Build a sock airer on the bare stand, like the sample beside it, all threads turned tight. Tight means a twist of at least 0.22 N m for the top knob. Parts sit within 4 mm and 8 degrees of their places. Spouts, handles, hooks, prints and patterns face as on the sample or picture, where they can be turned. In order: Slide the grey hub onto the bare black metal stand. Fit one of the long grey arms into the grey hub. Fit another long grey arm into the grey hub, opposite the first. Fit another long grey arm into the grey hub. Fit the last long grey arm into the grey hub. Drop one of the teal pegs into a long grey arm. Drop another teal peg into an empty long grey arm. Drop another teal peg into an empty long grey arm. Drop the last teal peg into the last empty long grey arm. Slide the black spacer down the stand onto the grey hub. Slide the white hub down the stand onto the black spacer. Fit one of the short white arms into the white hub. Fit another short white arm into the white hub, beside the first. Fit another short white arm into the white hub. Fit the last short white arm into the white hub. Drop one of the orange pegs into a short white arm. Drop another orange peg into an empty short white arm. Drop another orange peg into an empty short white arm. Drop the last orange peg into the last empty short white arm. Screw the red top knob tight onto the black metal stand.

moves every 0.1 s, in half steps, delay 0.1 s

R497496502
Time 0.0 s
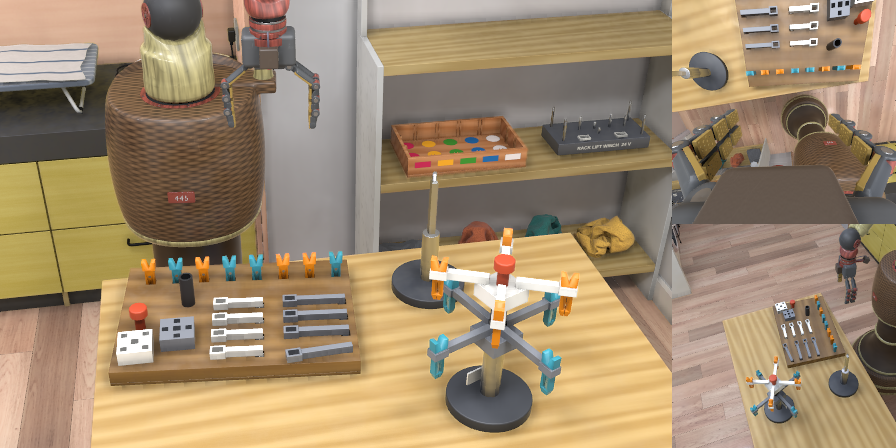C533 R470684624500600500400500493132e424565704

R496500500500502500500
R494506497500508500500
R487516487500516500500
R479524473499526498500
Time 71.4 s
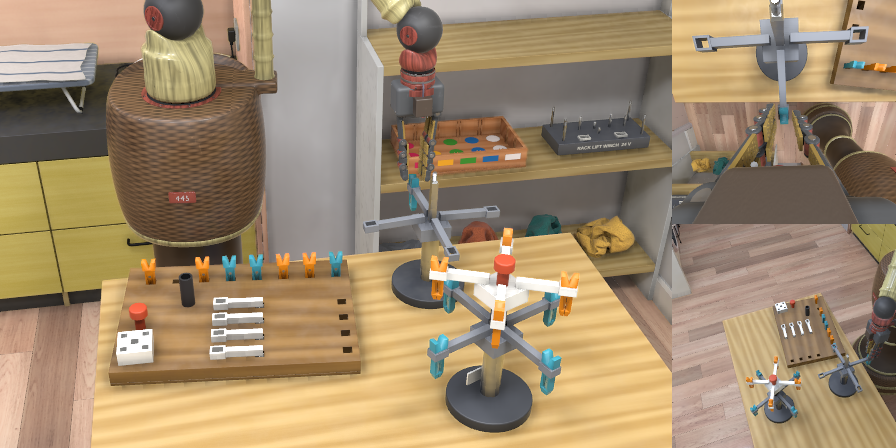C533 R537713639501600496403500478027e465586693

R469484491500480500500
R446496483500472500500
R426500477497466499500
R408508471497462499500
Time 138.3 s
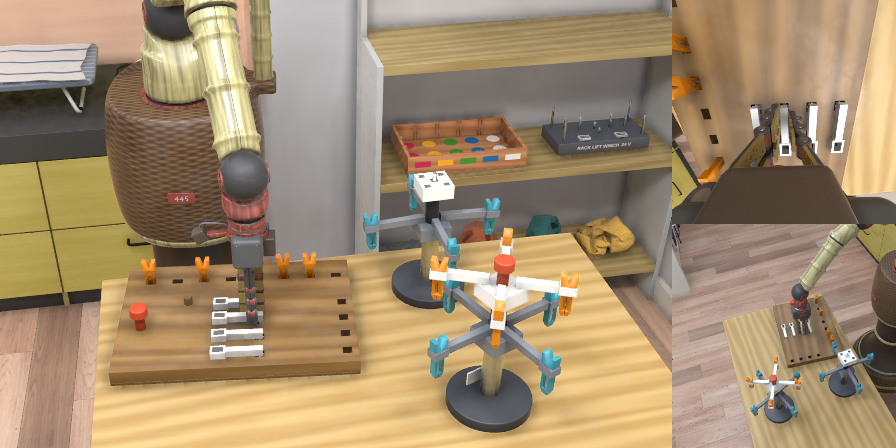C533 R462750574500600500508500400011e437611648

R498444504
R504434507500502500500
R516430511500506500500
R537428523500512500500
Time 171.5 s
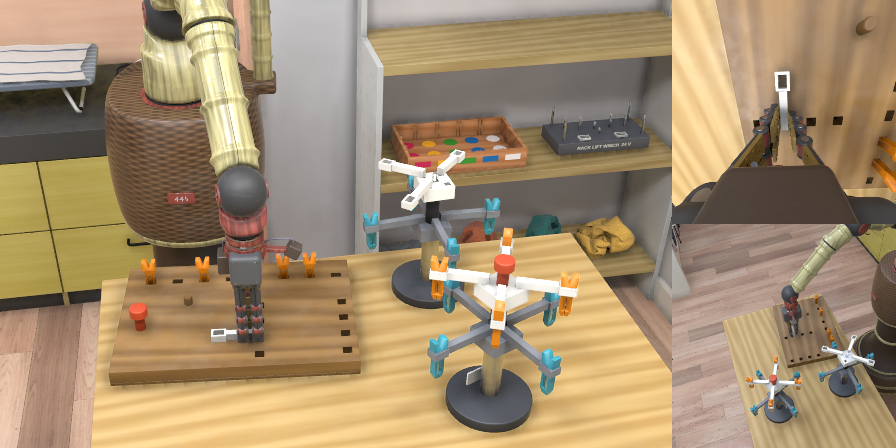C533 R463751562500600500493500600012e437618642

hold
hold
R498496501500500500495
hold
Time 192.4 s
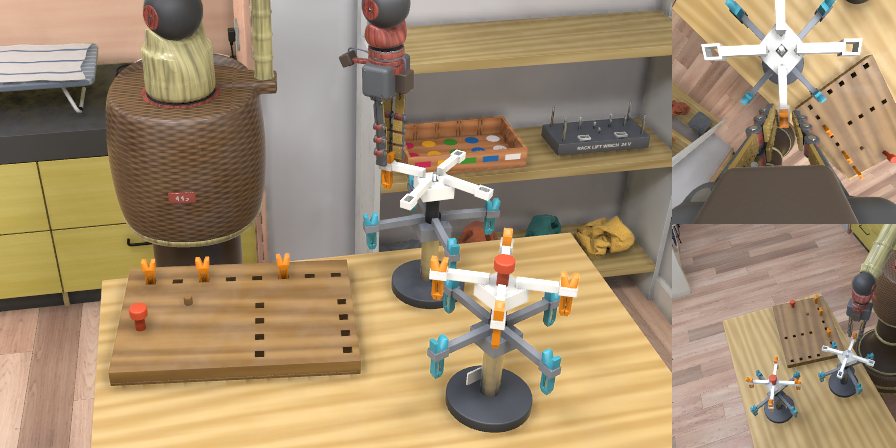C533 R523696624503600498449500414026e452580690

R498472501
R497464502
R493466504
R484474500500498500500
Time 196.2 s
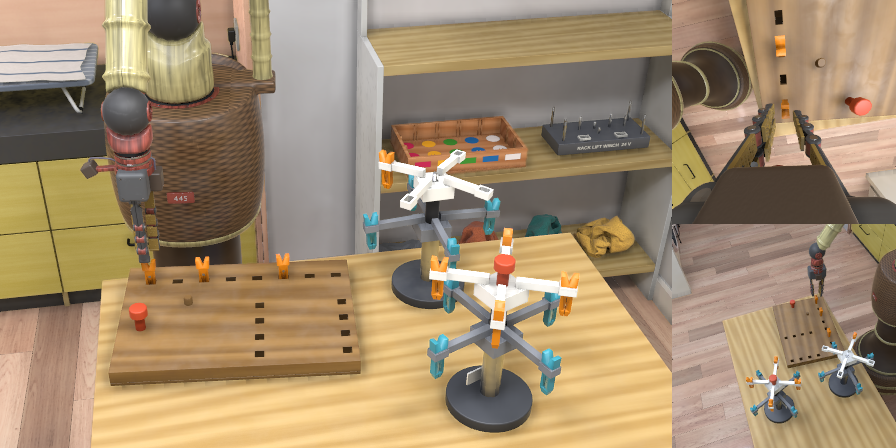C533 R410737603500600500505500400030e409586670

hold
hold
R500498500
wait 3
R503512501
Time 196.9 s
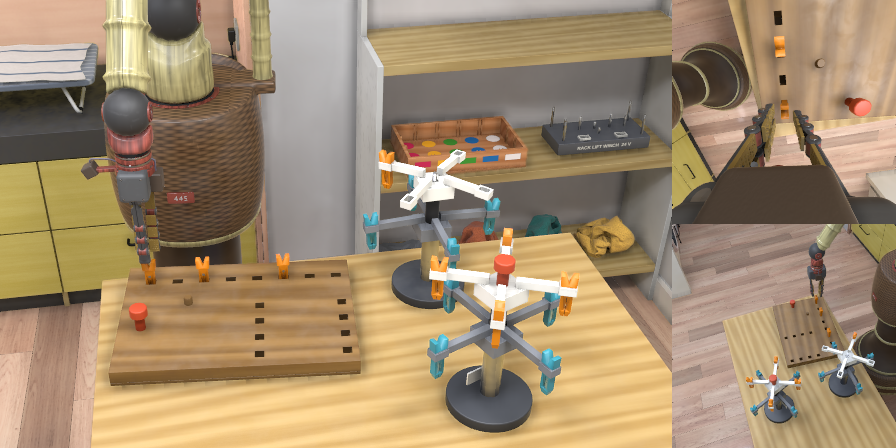C533 R411737603500600500505500400030e409587670

R504526500500500500480
R503532498
R502526499
R499514503
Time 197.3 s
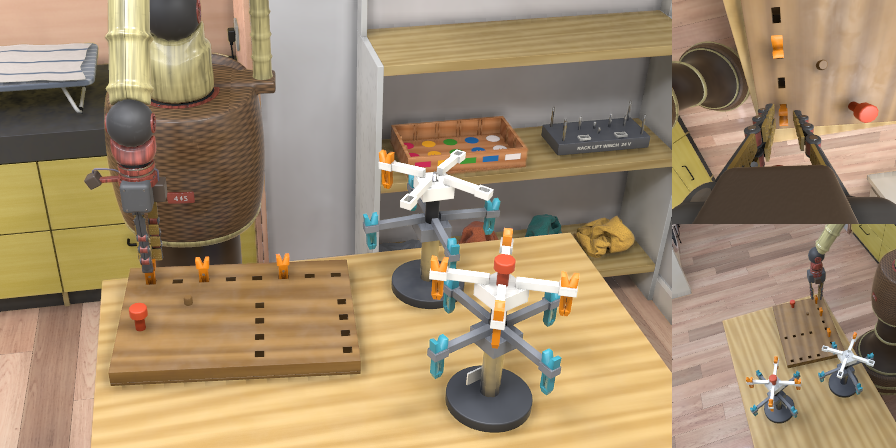C533 R412743602500600500505500400028e410590666

hold
hold
hold
hold
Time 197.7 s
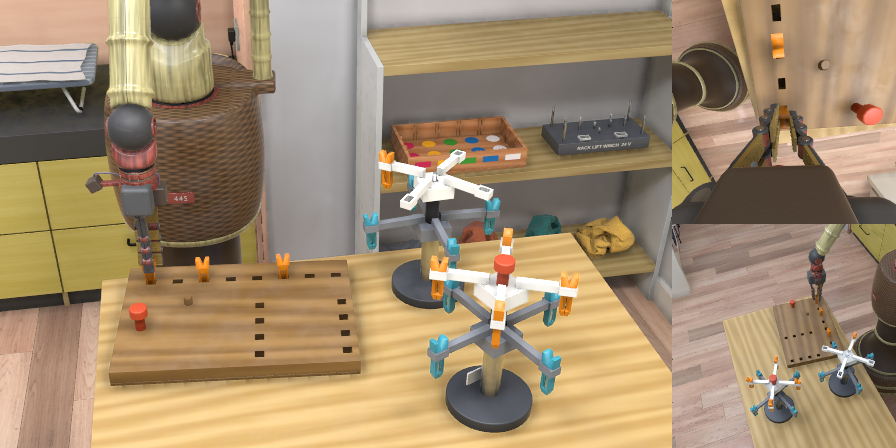C533 R412744603500600500505500400014e410591665

hold
R498484501
R499468503
R498452504
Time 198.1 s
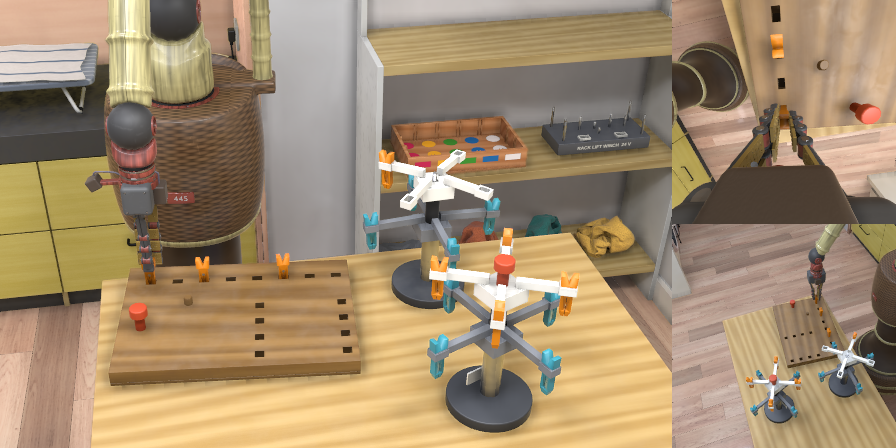C533 R412742602500600500505500400013e410590666

R499444503
R506440499500496500500
R518440499502492499500
R542440496502486499500
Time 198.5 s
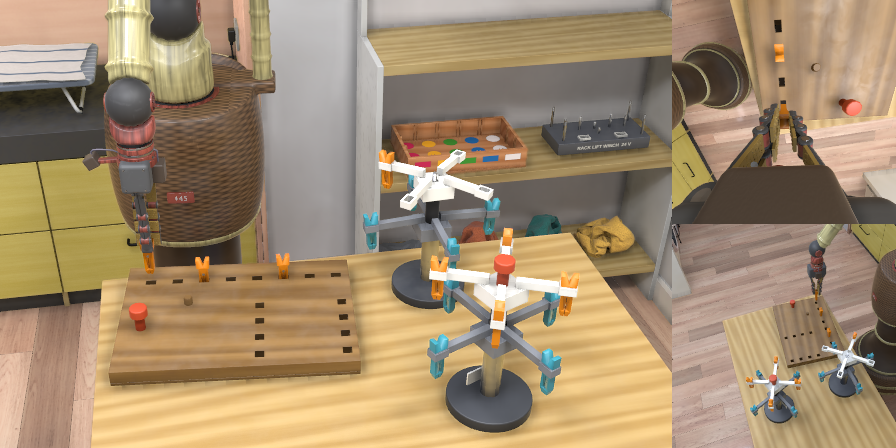C533 R413731603500600499507499400013e410584672

R565442496502482499500
R584444492500480500500
R593444492499480498500
R595446492501480497500
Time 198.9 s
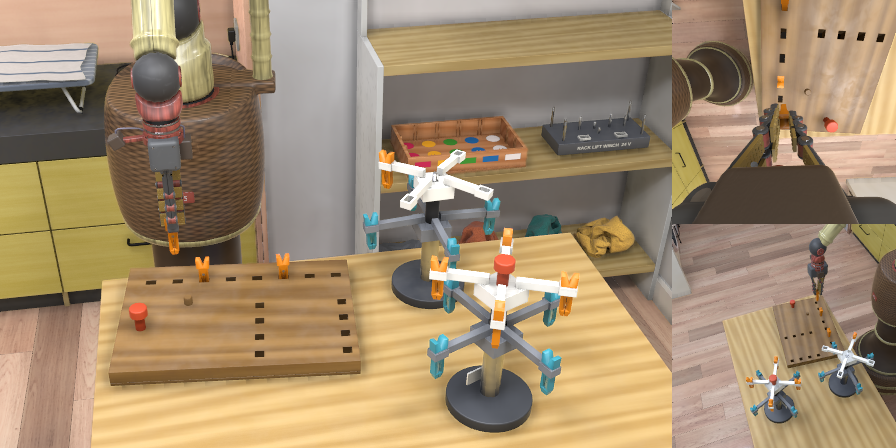C533 R428719601500600500520500402013e415579678

R595446492501482497500
R595448492501482497500
R594448491501480497500
R594450491501480497500
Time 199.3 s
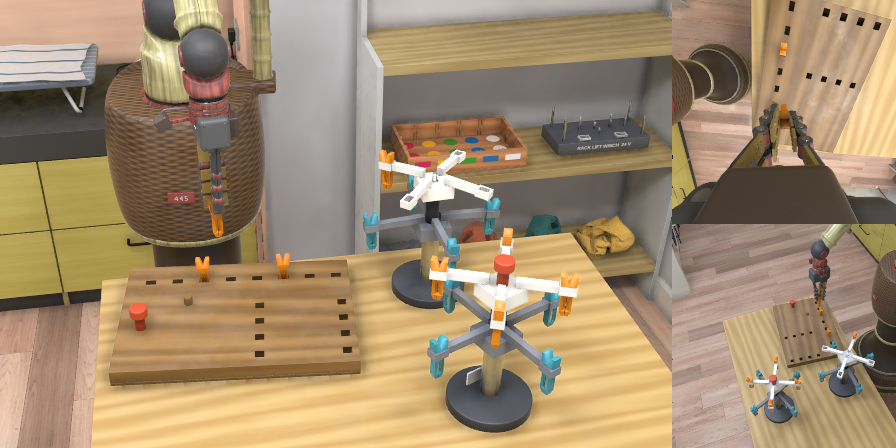C533 R449708600500600500534500406013e423577681

R595448492501482497500
R595448492501482497500
R595448492501480497500
R595452492501480497500
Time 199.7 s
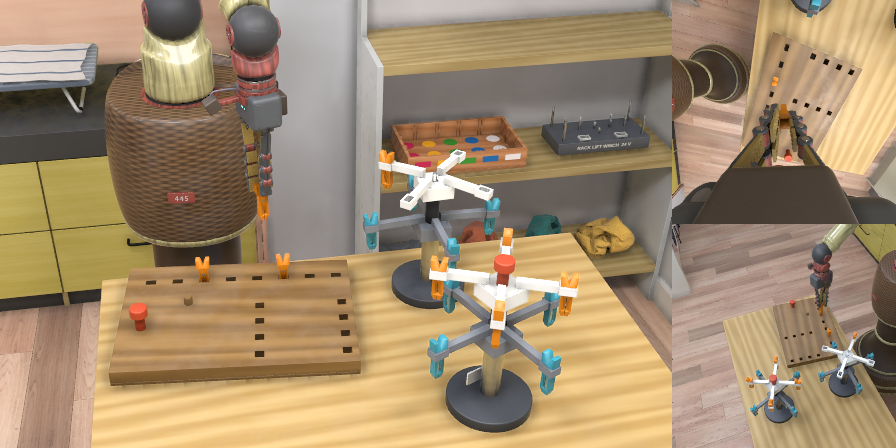C533 R470697598501600501547500412013e430577681

R597452491499482498500
R597454491499480498500
R597454491501480497500
R598458493501480497500
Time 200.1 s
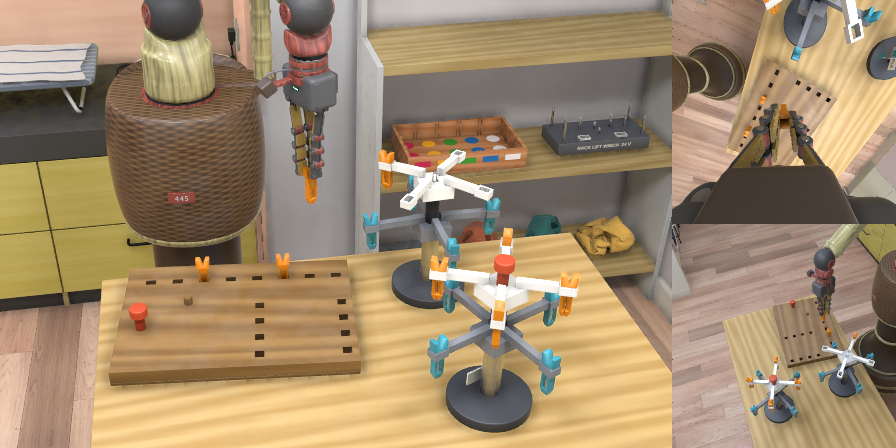C533 R492687596501600501560500420013e439579680

R600460492501480497500
R600464492499480498500
R597470491499480498500
R589478494501480497500
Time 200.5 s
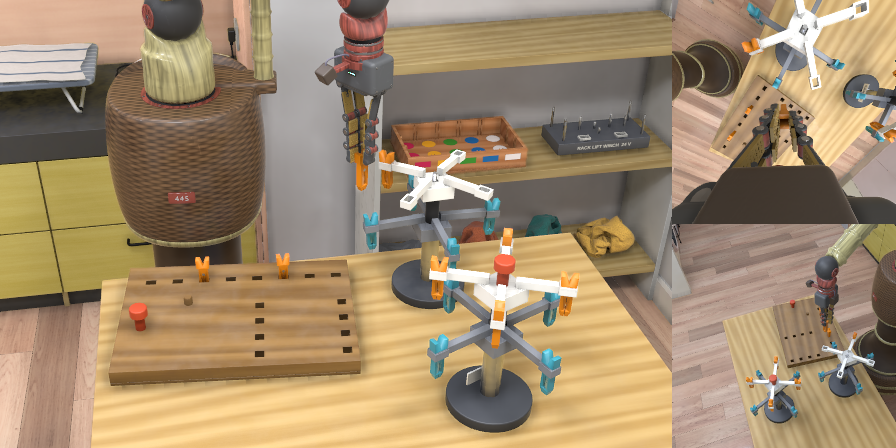C533 R514680594501600502571500429013e450585675

R576486495501480497500
R558494496501480497500
R541498499499480498500
R523502500499484498500
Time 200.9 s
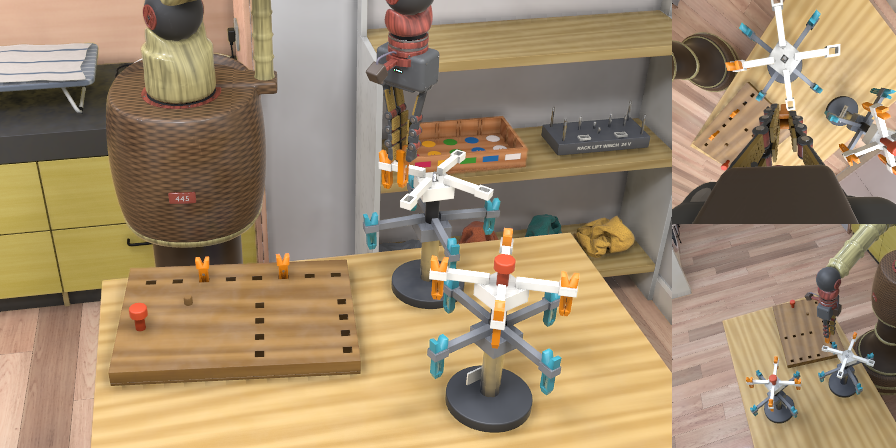C533 R530678593501600503581501441013e460593671

R510504501499488498500
R501506502
R499504503
hold
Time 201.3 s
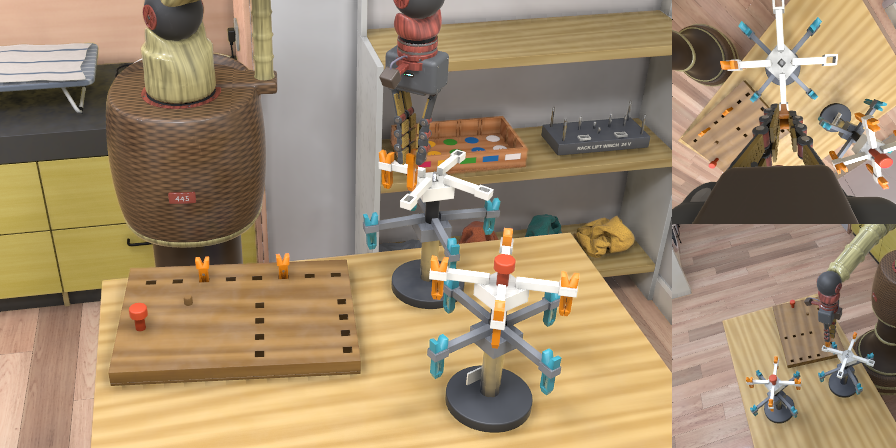C533 R533680592502600503585500447013e462595670

hold
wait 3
R495494503
hold
hold
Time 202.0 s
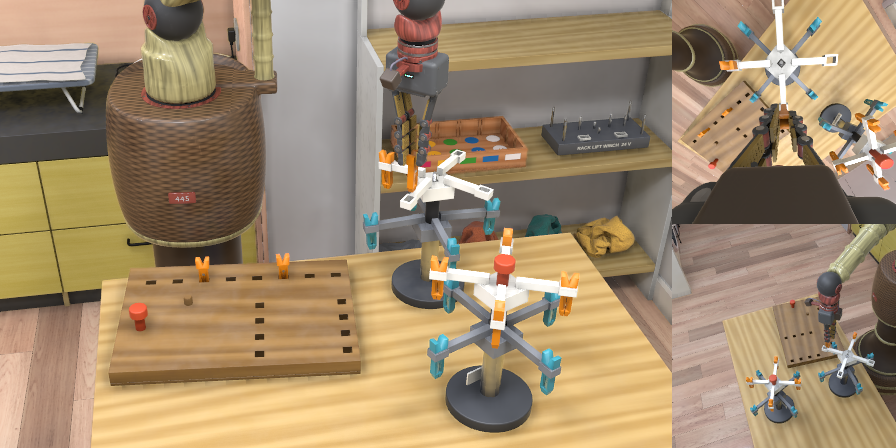C533 R533680592502600503585500447013e462596670

hold
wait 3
R494502497500498500500
R489508490
R489508490
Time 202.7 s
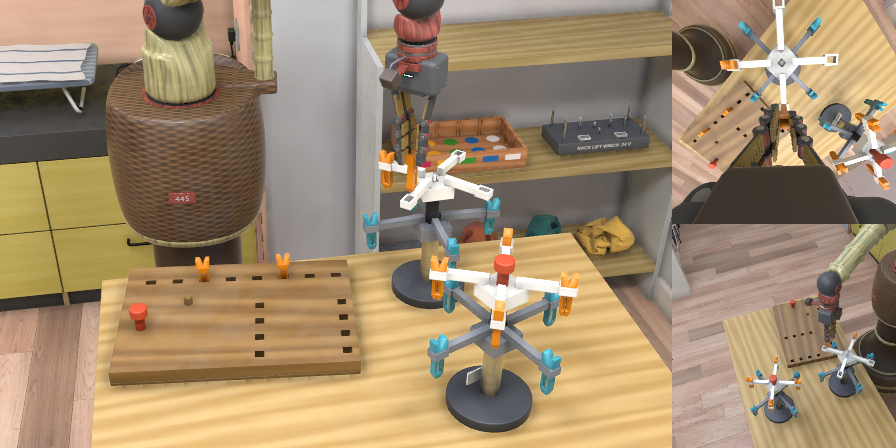C533 R532680592502600503585500448013e462596669

R491504493
R496504500500498500500
R498506504
R499510505
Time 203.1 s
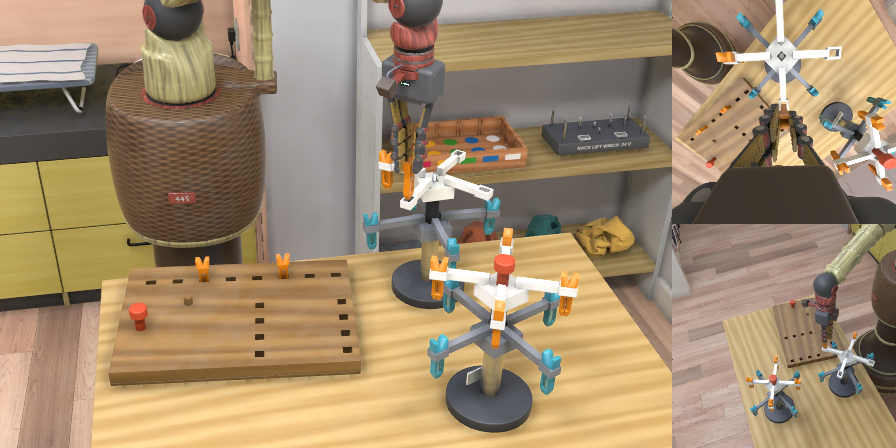C533 R531682590502600503586500448013e462597668

R498512504
R497510502
R497508502
hold
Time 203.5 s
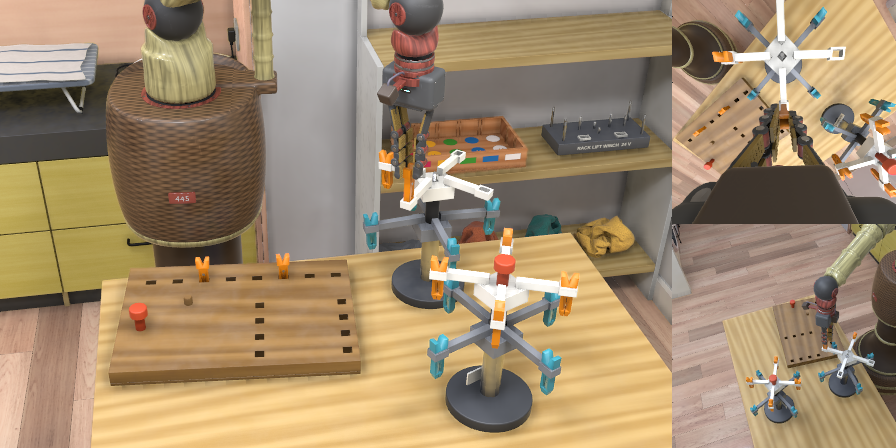C533 R531685590501600503586500449013e463598668

hold
hold
hold
R498510504
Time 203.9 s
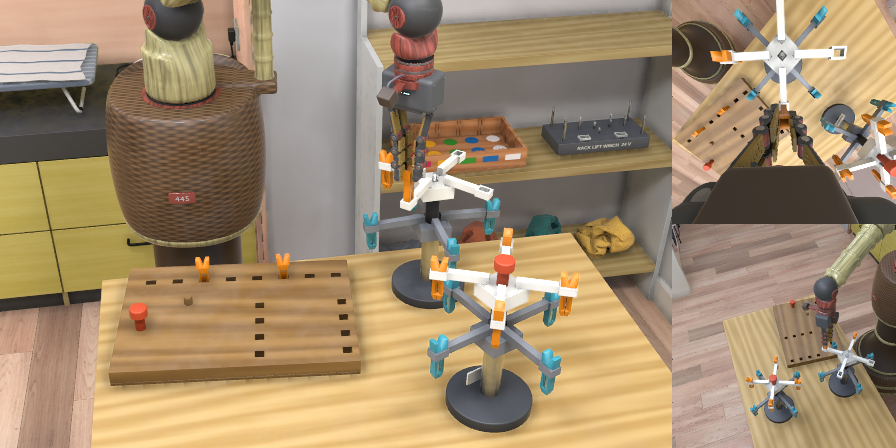C533 R531686590502600503586500449013e463598668

R498526504
R498538504
R498536504
R496528505
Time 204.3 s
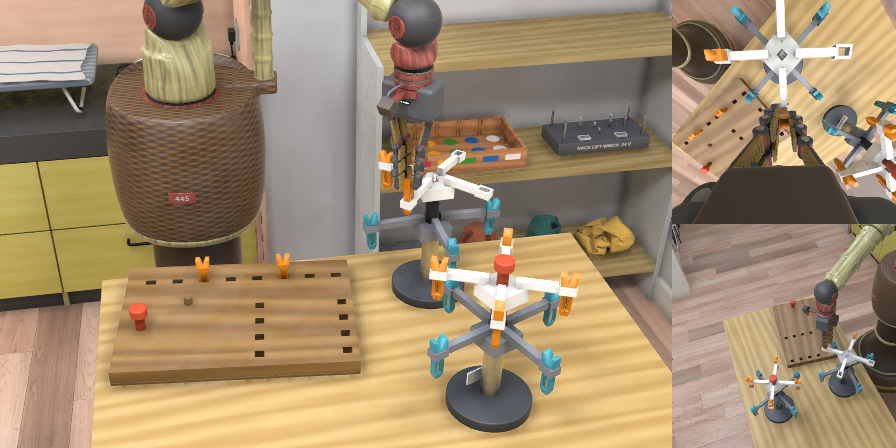C533 R531692590502600503586500449013e463599667

R496516505
R498504504
hold
hold
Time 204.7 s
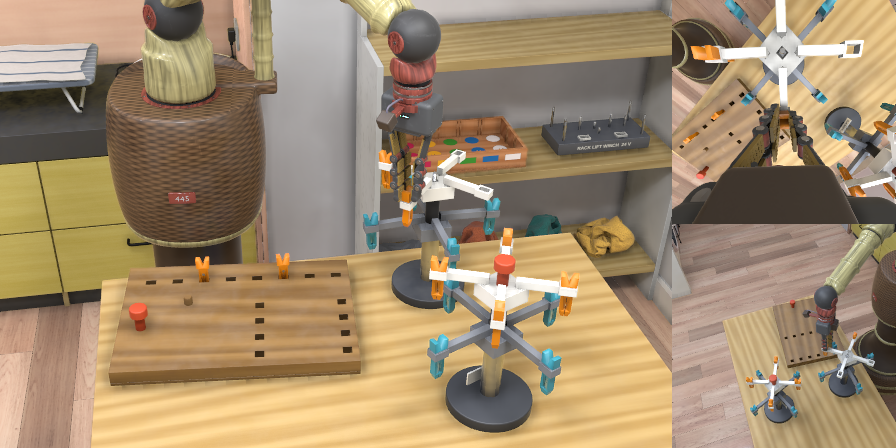C533 R531697591502600503586500449013e464600667

hold
R497496502500500500513
hold
hold
hold
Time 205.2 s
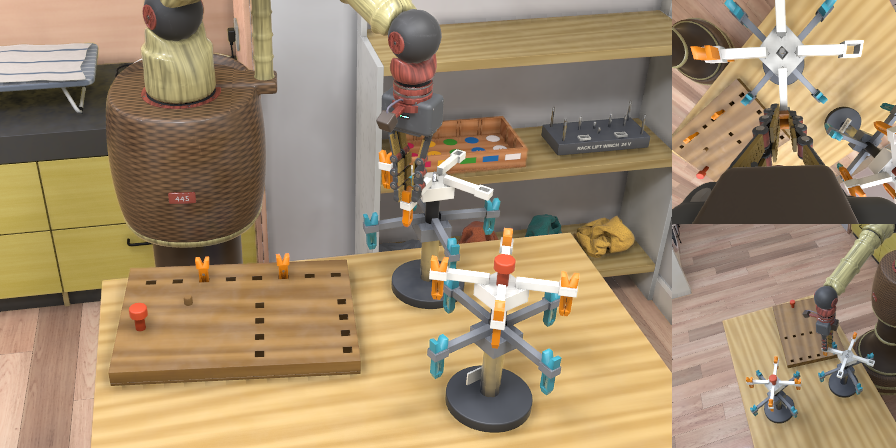C533 R531697591502600503586500449015e464601667

hold
hold
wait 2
R498484504
R498470504
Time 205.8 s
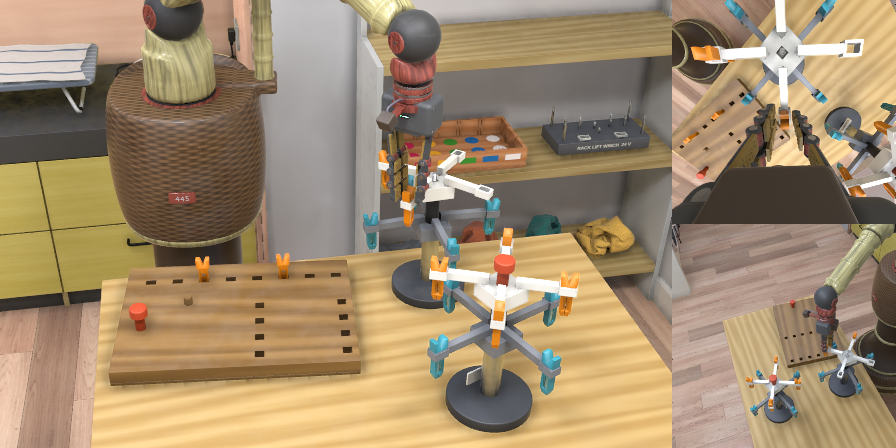C533 R531697590501600503586500449027e464601667

R497462502
R494464501500502500500
R481474504500508500500
R463484508500516500500
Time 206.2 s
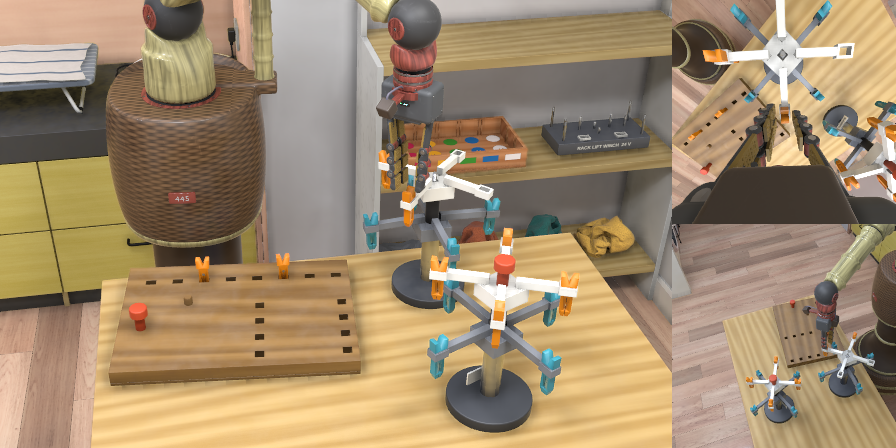C533 R531690591502600503586500448027e463599667

R435496513500522500500
R412502517500524500500
R397514522498524501500
R394524521498524501500
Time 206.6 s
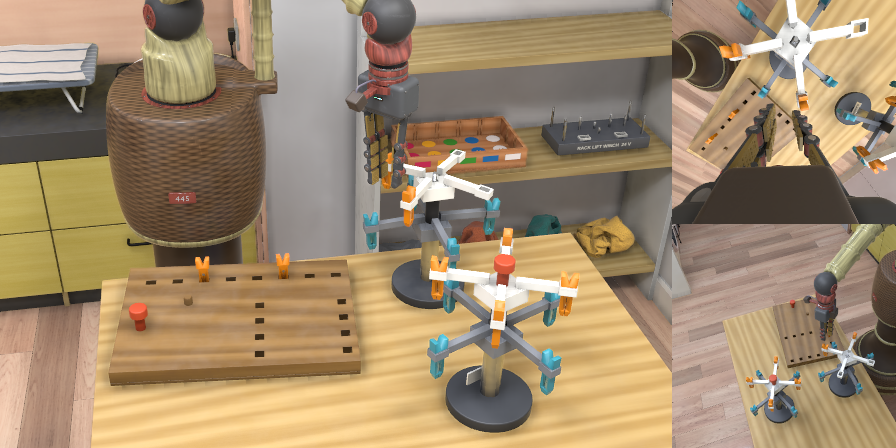C533 R519690592502600503577500436027e455591671

R393534519500526500500
R395538518501526502503
R397540519499524503500
R398542521499522503500
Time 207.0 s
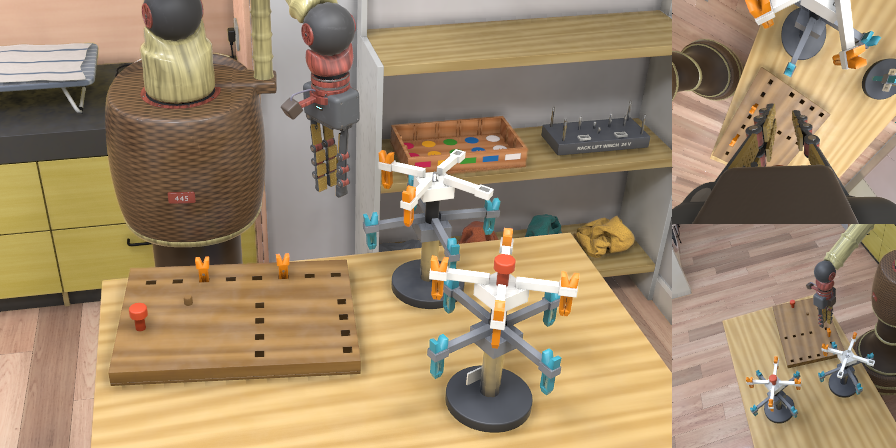C533 R496697596503600502563500423027e443584676

R398544521499522503500
R397546519501524502500
R397548519501524502500
R399548518499524503500
